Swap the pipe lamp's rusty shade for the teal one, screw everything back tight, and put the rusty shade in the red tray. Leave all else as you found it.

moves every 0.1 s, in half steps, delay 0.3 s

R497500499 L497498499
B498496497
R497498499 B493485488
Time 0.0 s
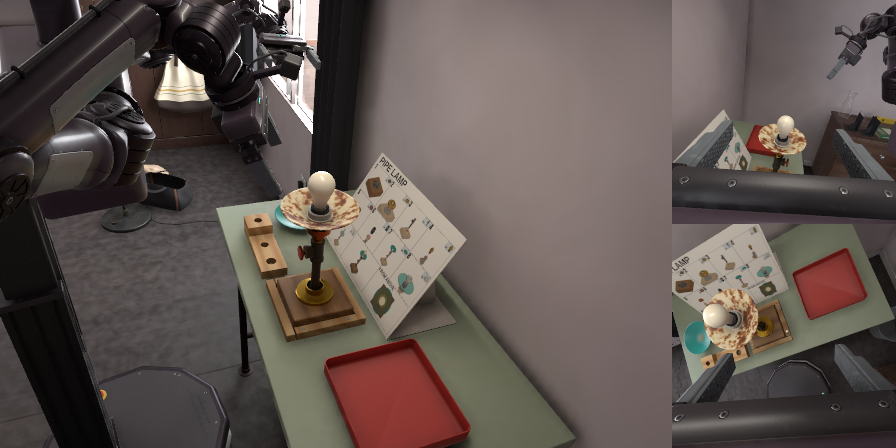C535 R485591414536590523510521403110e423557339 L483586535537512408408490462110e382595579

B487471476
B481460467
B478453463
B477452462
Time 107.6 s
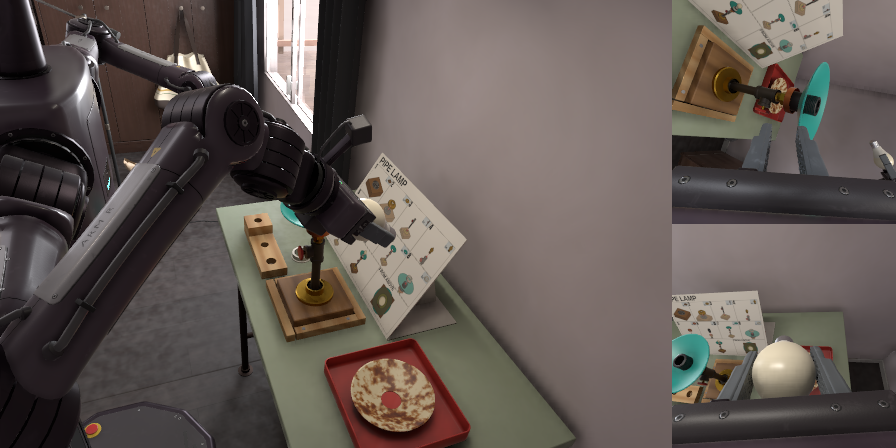C535 R522596386562565544550510414056e446582298 L476640493565550442539414468034e358585545

L520556521522498529500e578504508
L518554522524496528500e583500504
L518554522523496526500e584498500
L518556522521496527500
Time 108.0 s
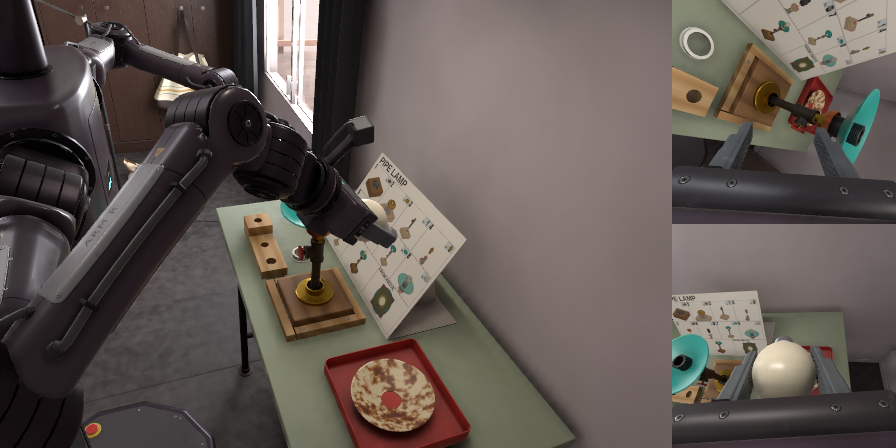C535 R523596386562565544550510414056e446582298 L480653498552571453556430456068e369587547

L518554523523496526500
L518552522523498526500
L518552522524498528500
L518552522524496528500
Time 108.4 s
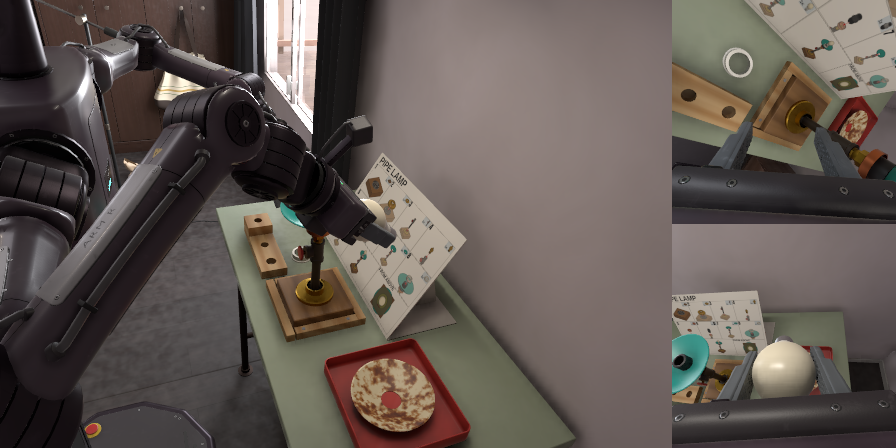C535 R523596386562565544550510414056e446582298 L485666503536587467570451448068e387587547

L518554522523496526500
L516560522523496524500
L513572521522496522500
L512580517519496519500
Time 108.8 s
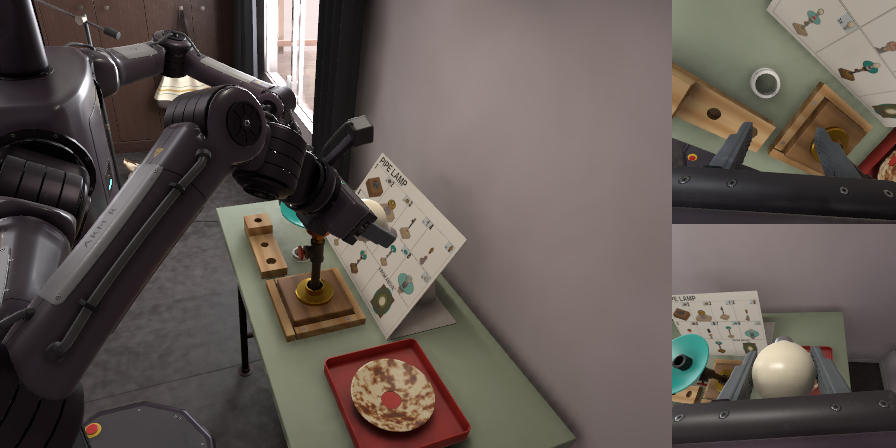C535 R523596386562565544550510414056e446582298 L489678508517597484579477443068e407588542

L506572511510498511500
L499556504
L497530503502500499500
L496508501
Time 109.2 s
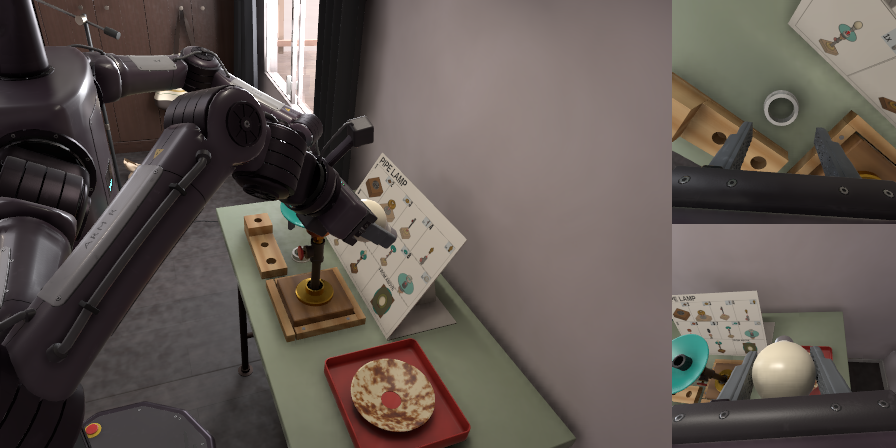C535 R523596386562565544550510414056e446582298 L493694512501600499583499444068e425593530

hold
hold
L496520501
L496542499
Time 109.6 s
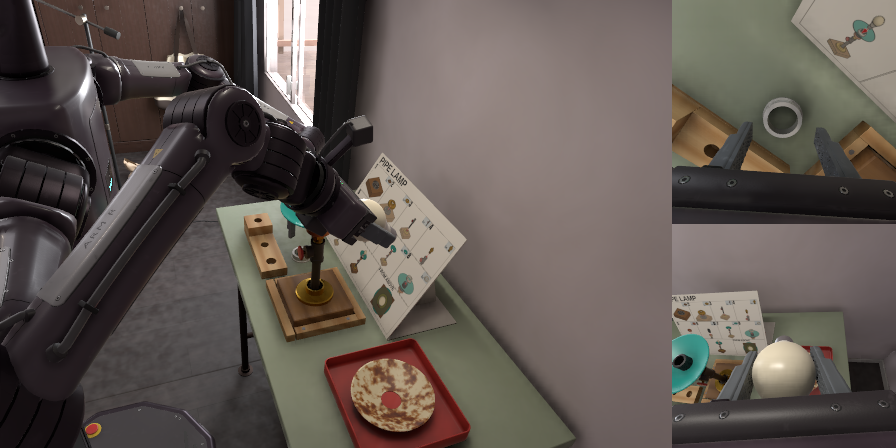C535 R522596386562565544550510414056e446582298 L493700513500600500583500444068e428597527

L496548499
L496542501
L496524501
L498506501
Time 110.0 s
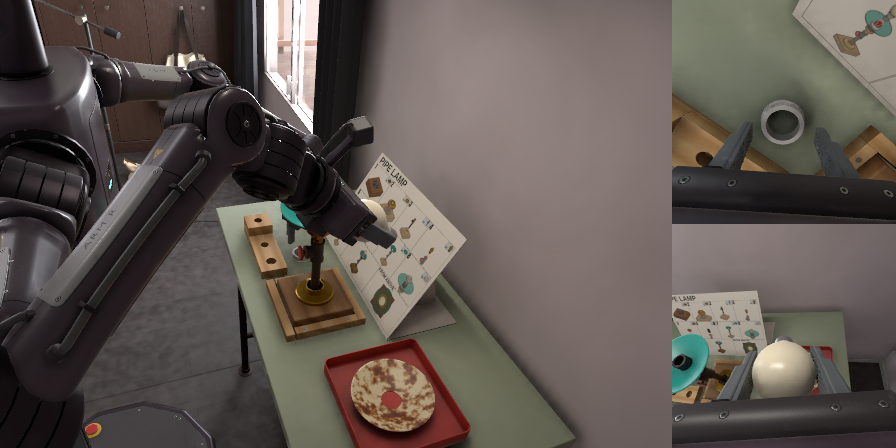C535 R523596386562565544550510414056e446582298 L493706513500600500583500444068e429599526

hold
L498498501500500500477
hold
hold
hold
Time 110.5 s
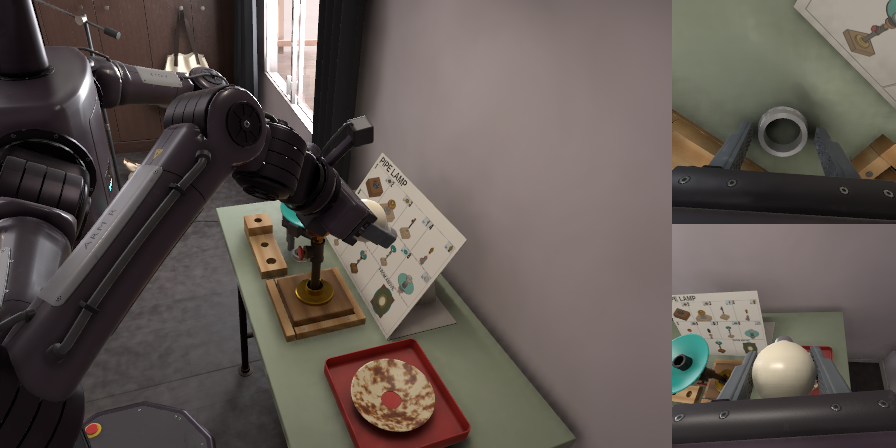C535 R523596386562565544550510414056e446582298 L493711513500600500583500444068e430603524

hold
hold
hold
hold
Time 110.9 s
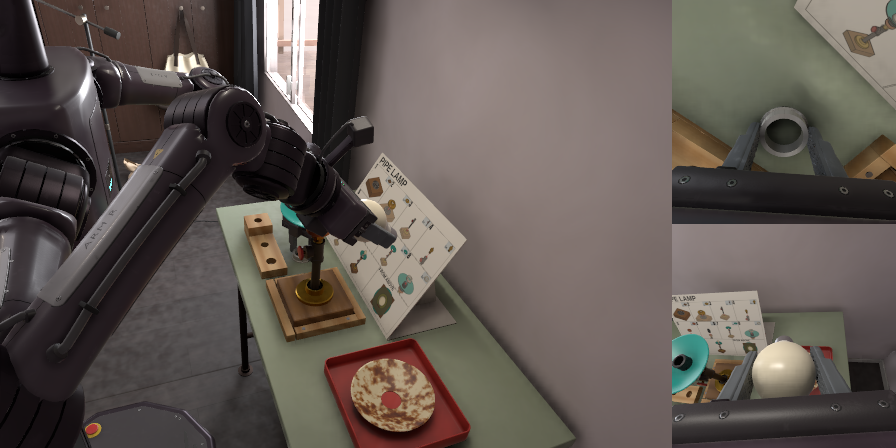C535 R523596386562565544550510414056e446582298 L493711513500600500583500444051e430603524

L496474501e501482504
L496446501e496466514
L496422501500494500500
L494408502500488500500
L497400503500482500500
L496398501499474503500e493450511
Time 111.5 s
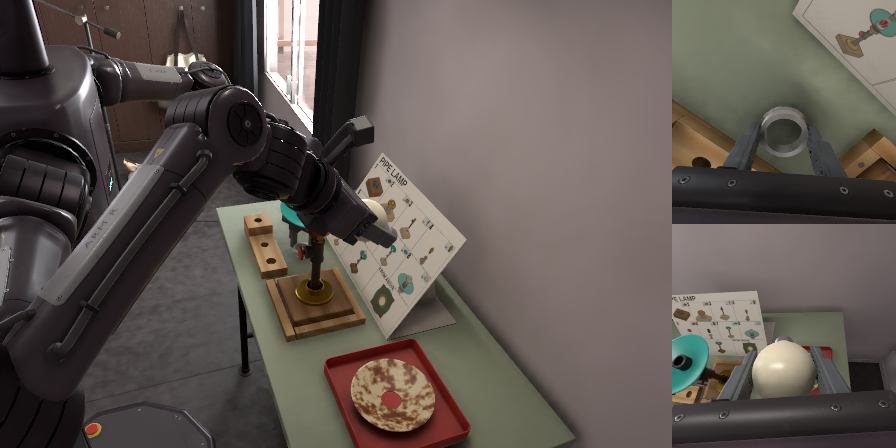C535 R523596386562565544550510414056e446582297 L493705513501600500583500444051e429598526

L496396501499472503500e497432505
L498396501500472500500e498416501
L498396501500470500500e498416494
L496398501499470503500e498420488
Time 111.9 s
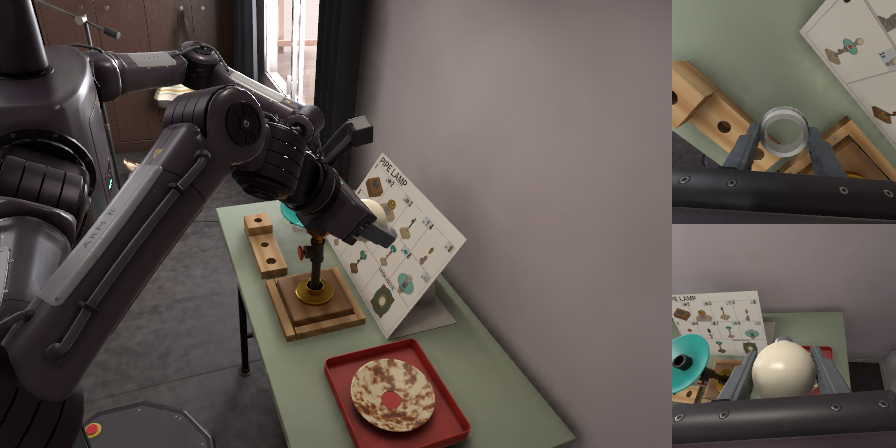C535 R523596386562565544550510414056e446582297 L492684513501600500590500456051e425588531

L496398499499472503500e496418482
L497398499500472500500e494426481
L501404489500468500500e496430474
L502410480500466500500e501434466
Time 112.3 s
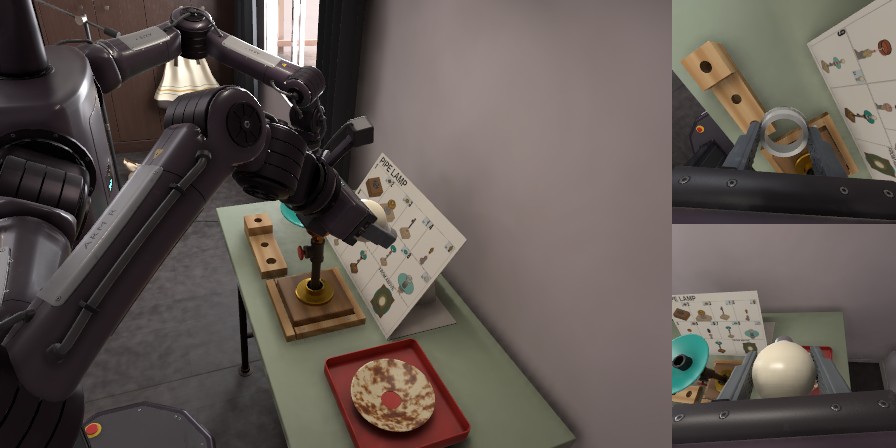C535 R523596386562565544550510414056e446582297 L492661513500600500597500477051e423570531

L504424467500466500500e507446464
L506440456500466500500e515458461
L508456447500466500500e519468462
L510468440500464500500e522476459
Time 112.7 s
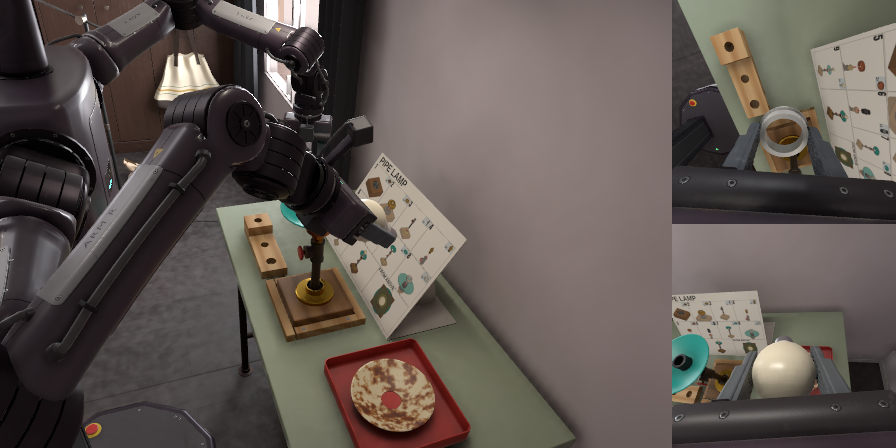C535 R523596386562565544550510414056e446582298 L493639511501600500600499502051e421553526

L513480430498464501500e529486459
L515486425498466501500e530490456
L514494422500466500500e531492454
L514496420499464498500e533498453
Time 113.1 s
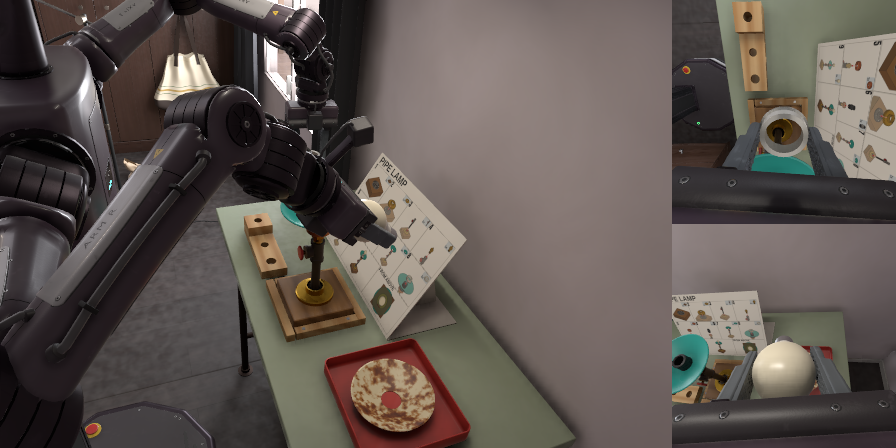C535 R523596386562565544550510414056e446582298 L495629499500600501596500529051e424545518

L515498417499464498500e531494448
L514500420500466500500e532500445
L510514436500472500500e533514460
L506532454498480501500e530524475
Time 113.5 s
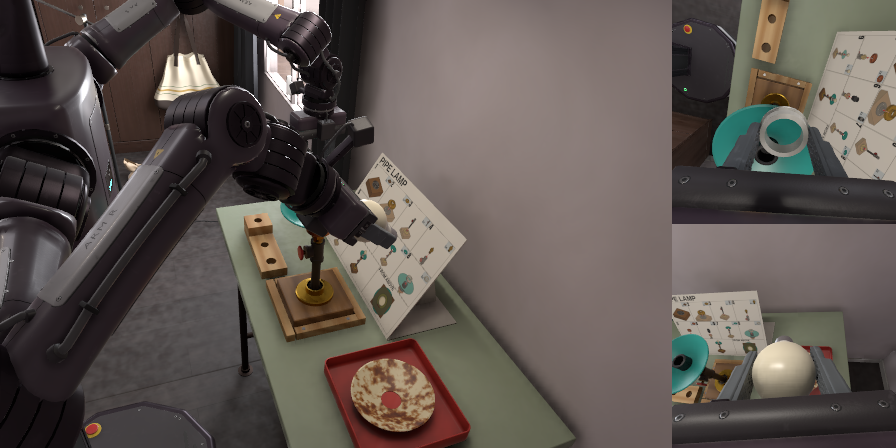C535 R523596386562565544550510414056e446582298 L499627481500600500584500554051e430543509

L503540478497490499500
L499540496
L497524503
L496506501
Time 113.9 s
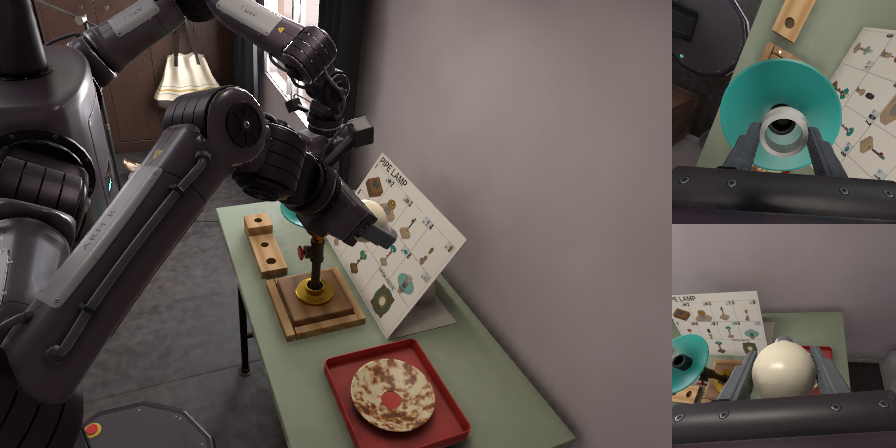C535 R523596385562564544550511414056e446582298 L502631466499600500571500571051e436545500

hold
L496498499
hold
L497502503
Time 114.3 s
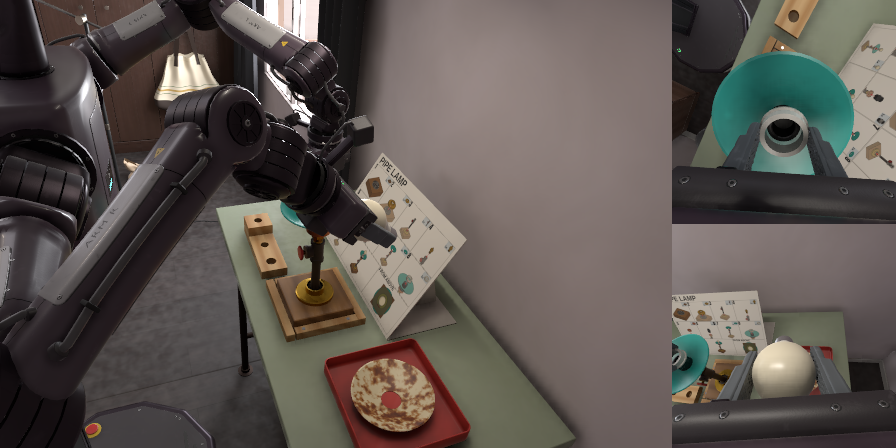C535 R523596386562565544550510414056e446582298 L503636466500600500570500571051e438548501

L497504503
L496506501500508500500
L496506501502516499500
L496508501502518499500
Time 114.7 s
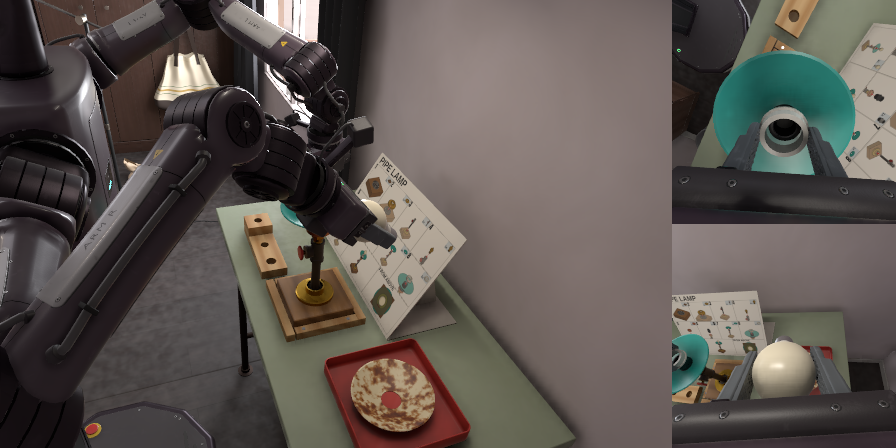C535 R523596386562565544550511414056e446582298 L503637466500600500570500571051e438548501

L496508501500518500500
L496508501498518501500
L496510501500518500500
L496510501500516500500
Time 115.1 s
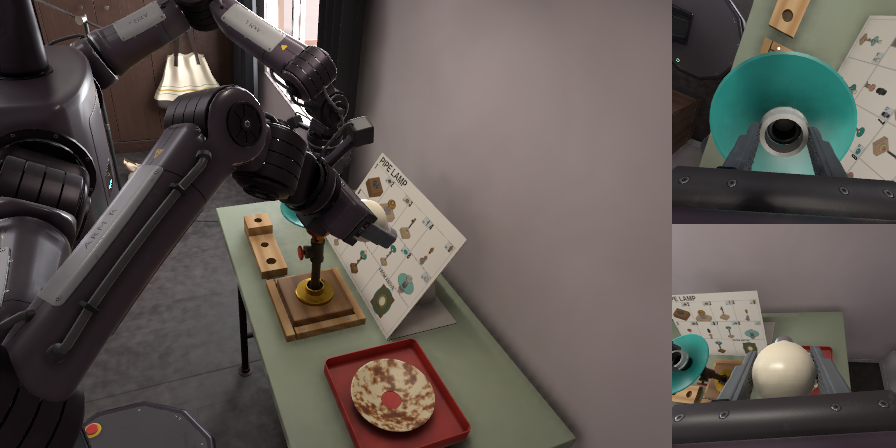C535 R523596386562565544550510414056e446582298 L503638466500600501577499564051e438548501

L496508501500516500500
L496504501500510500500
hold
hold
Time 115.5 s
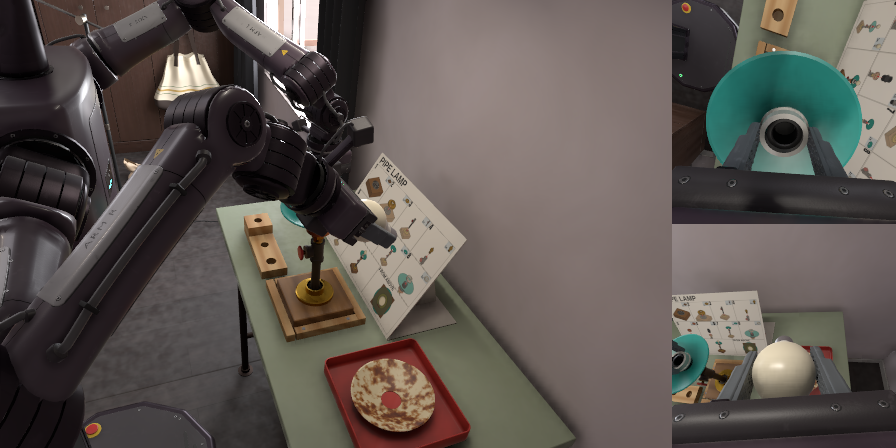C535 R523596386562565544550510414056e446582298 L503641466500600500585500553051e439549500

L496500499500544500500
L496500499500588500500e497478478
L496500501500600500500
L496500501500600500500
